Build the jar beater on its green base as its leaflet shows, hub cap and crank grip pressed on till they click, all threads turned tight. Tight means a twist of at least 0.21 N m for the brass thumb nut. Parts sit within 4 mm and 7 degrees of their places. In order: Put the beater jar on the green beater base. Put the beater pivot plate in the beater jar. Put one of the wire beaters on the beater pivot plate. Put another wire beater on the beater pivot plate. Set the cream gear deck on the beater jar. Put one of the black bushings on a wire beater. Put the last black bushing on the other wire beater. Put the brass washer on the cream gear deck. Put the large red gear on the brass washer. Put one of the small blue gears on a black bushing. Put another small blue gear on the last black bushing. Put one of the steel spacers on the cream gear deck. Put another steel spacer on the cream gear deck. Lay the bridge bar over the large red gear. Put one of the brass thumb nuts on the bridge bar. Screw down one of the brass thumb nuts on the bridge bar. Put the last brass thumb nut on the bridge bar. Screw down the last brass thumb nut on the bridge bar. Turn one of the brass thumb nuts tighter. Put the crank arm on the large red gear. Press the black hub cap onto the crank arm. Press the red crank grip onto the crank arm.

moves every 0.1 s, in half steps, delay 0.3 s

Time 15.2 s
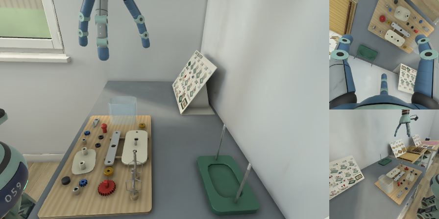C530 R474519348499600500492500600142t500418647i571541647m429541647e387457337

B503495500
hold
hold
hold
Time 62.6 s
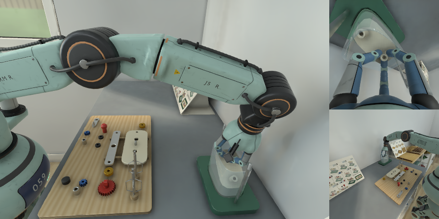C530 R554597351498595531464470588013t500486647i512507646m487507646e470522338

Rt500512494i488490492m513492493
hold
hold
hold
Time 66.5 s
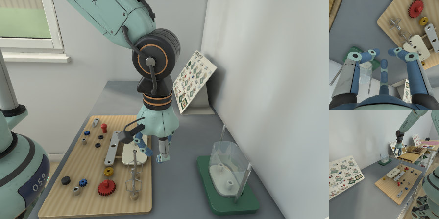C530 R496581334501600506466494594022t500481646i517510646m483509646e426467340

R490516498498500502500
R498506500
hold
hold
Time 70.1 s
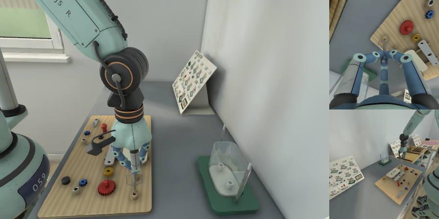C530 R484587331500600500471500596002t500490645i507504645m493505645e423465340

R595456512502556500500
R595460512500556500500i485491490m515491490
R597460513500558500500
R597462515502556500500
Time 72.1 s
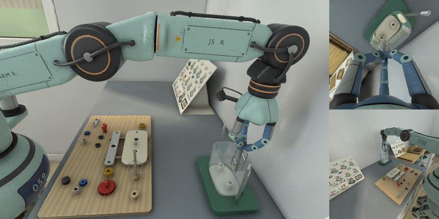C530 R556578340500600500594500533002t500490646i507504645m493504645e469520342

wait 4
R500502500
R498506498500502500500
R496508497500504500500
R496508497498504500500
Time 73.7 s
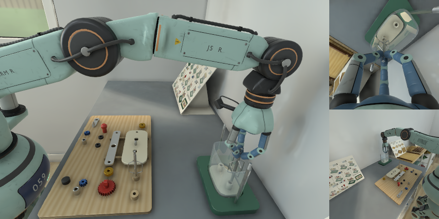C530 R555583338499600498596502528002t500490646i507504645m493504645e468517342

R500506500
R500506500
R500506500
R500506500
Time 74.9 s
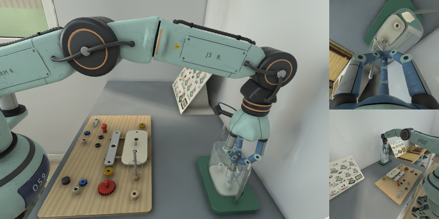C530 R555588339499600498596502527002t500490646i507504645m492504645e468518342

R500508500t500512493i487492491m513491491
hold
hold
hold
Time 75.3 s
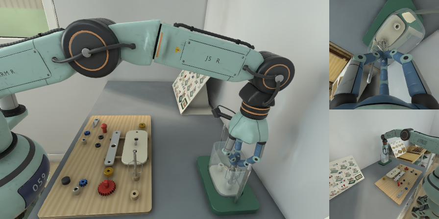C530 R554591339499600498596502527002t500490646i507504645m492504645e469518342

Rt500508496i492495495m508494495
Rt500501499i499499499m501499499
Rt500498500i501501500m499501500
Rt500497500i503502500m497502500
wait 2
Rt500499500i502501500m498501500
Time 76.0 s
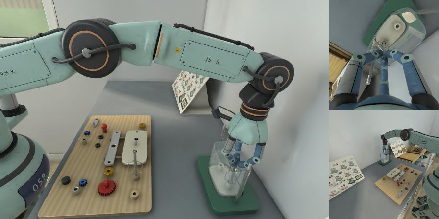C530 R555591339499600498596502527006t500488646i509505646m491505645e469518342

Ri503501501m498501501
Rt500496501i504502501m496502501
Ri504502501m496502501
hold
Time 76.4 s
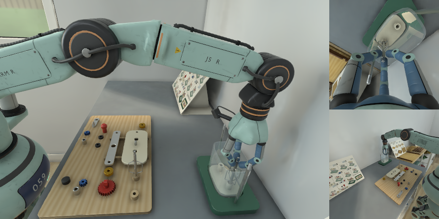C530 R555591339499600498596502527011t500486646i511507645m489506645e469518342

hold
hold
hold
R500470500
R498444502500498500500
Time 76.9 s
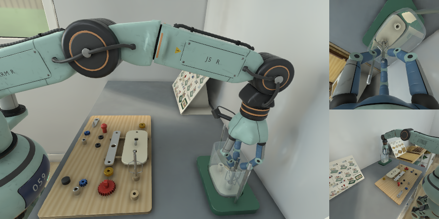C530 R555591339499600498596502527019t500482647i515509647m485509646e469518342

R481444502500484500500
R461458503500470500500t500499500i501501500m499501500
R434472506500454500500
R413484508500444500500
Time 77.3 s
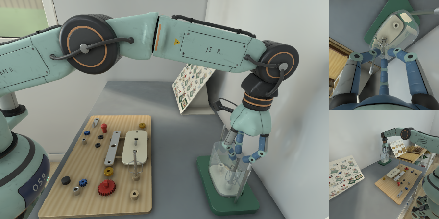C530 R554584339499600498596501529019t500482647i515509647m485509646e468516342

R401492507500438502500
R397498509500436502500
R397504509500436502500
R395504508500436502500
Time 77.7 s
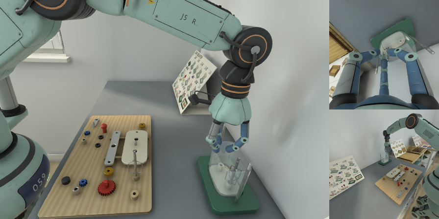C530 R539578341501600498579501562021t500481647i516510647m484509646e456494343

R395506508501434504500
R397506509501436504500
R397508509500436502500
R398510509500436502500
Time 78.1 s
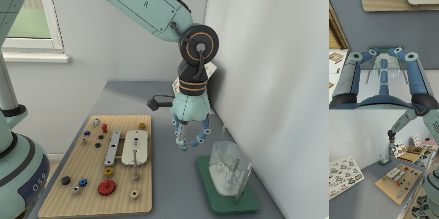C530 R515579343502600499540501592022t500481647i516510647m484509646e440476344

R405512508500440502500
R419514507499448504500
R444522504499462504500
R471526503500478502500
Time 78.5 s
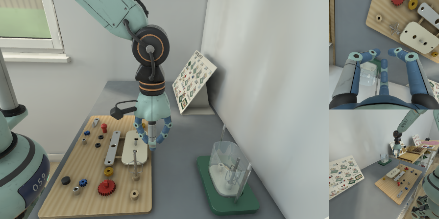C530 R493581345501600500492500600022t500481647i516510647m484509646e424466345

R489518502
R498506500500498500500
hold
R500500500
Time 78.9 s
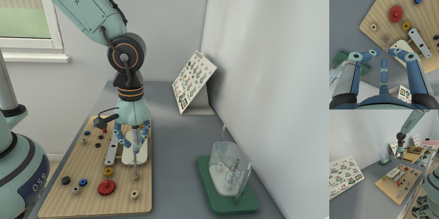C530 R482585346500600500468500595022t500481647i516510647m484509646e418463345

hold
R500500500
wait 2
R499524506502500502500
R500546510
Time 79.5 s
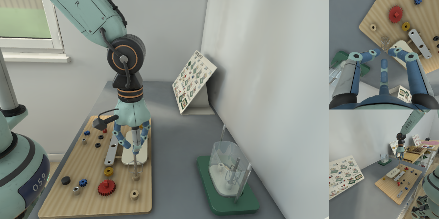C530 R482585346500600500467501595022t500481647i516510647m484509646e418463345

R501550506
R500538502
R498522500
hold
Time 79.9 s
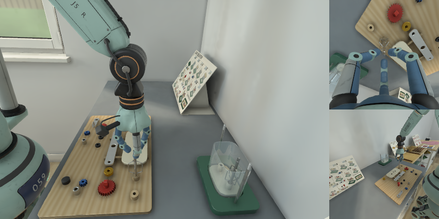C530 R482592347499600500467499595022t500481647i516510647m484509646e422465346

hold
Rt500505500i496497500m504498500
hold
Rt500505500i496497500m504498500
Rt500505500i495497500m504497500
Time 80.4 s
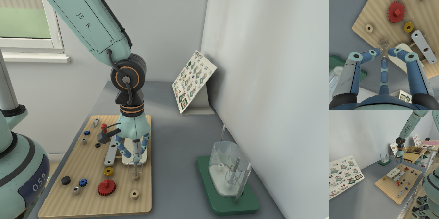C530 R482596347499600500467500595022t500481647i516510647m484509646e426466346

Rm504497500
Rt500503498i496498498m503498498
Rt500509495i488494493m511494493
Rt500502499i497498499m503499499
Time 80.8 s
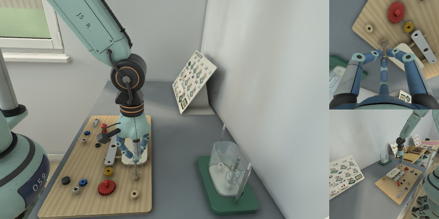C530 R482596347499600500467500595011t500487647i512507647m488507647e426466346

Rt500505498i494497497m506497497
Rt500510496i487493493m513493493
Rt500514492i482490487m518489488
Rt500512494i484491490m516491490
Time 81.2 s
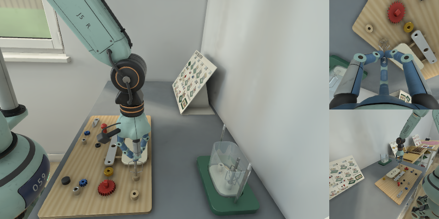C530 R482596347499600500467500595004t500491645i508505646m491505645e426466346

Rt500510495i486492491m514492492
Rt500509496i488493493m512493493
Ri489494493
R500494500t500507496i490495494m510494494
R502470500i491495495m509495495
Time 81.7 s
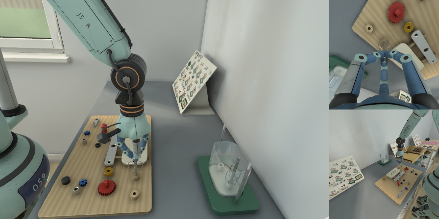C530 R482596347499600500467500595003t500491646i508504646m491505646e426466346

R506444501t500505497i492496496m507496496
R522434502i493496496
R546440505
R572448508i492496496m508495496
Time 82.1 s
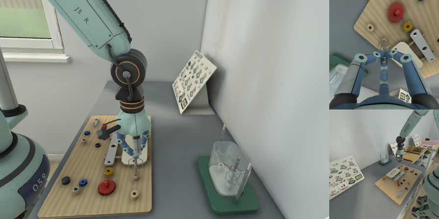C530 R482591347499600500467500595003t500491646i508505646m491505646e424465346

R588452511
R593454512
R595460512
R597462513
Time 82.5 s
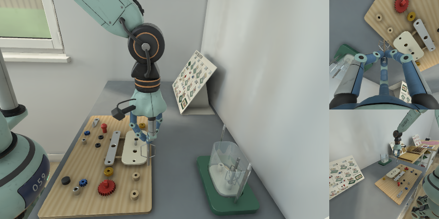C530 R495578348499600500467500595004t500491646i508505646m491505646e422465346

R599462513
R599464513502498500500t500505498i493497496m507496496
R597466513
R602468511
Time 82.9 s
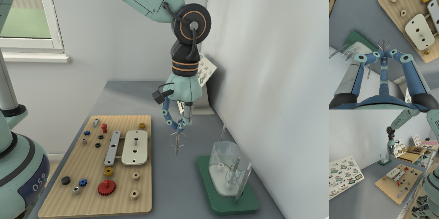C530 R516569351499600500467500595004t500491646i508505646m491505646e434472347

R598472511i494497497m506497497
R580484509t500504498i495497497
R560494507501498496500m505497497
R552498506t500503498i495498497
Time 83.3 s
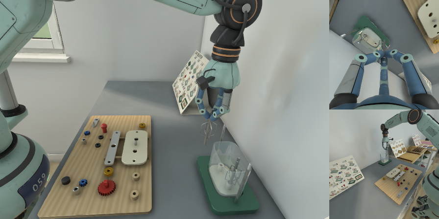C530 R538562353498600501467498594004t500491646i508505646m491505646e450487348

R542512504
R530538504499500496500i495498498
R520558504500500498500t500505498i494497497m507496497
R510572502500500502500t500507497i491495495m509495495
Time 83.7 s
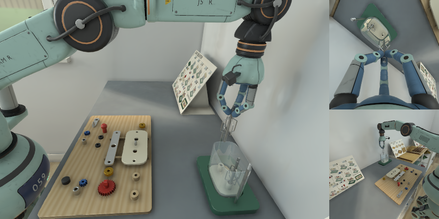C530 R551560355499600501466499594004t500490646i509505646m491505646e464508349

R506574499
R504558501
R500532500t500505498i493496496m508496496
R500512500i493497496m507496496
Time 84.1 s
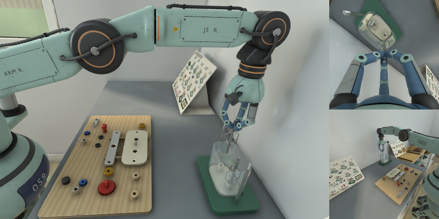C530 R554574355499600500466499594004t500491646i508505646m491505646e469519350

Rt500504498i494497497m506496497
R500500500i495498497m505497497
Rt500503498
Ri496498498m504498497
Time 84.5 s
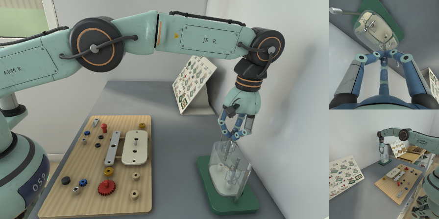C530 R555580355499600500466499594004t500491646i508505646m491505646e468518350

hold
Rt500505498i494497497m507496497
Rt500507497i491495495m509495495
Rt500508496i490495494m510494494
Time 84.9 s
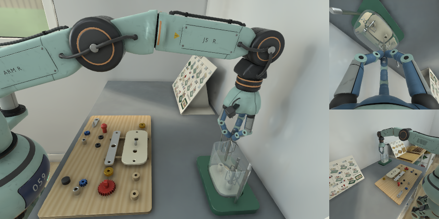C530 R555580355499600500466499594004t500490646i509505646m490505646e468517350

Rt500507497i491495495m509495495
R498502500t500506497i492496496m508495496
R496506499t500505497i493496496
R494508499502500500500m507496496
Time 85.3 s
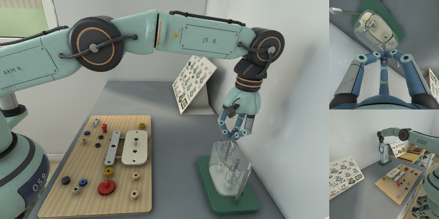C530 R555580355499600500466499594003t500491646i508505646m491505646e468517350

R494508499t500504498i494497497
R494508497m506496496
R494508497500500498500t500505498i493497496m507496496
R494508499502500498500
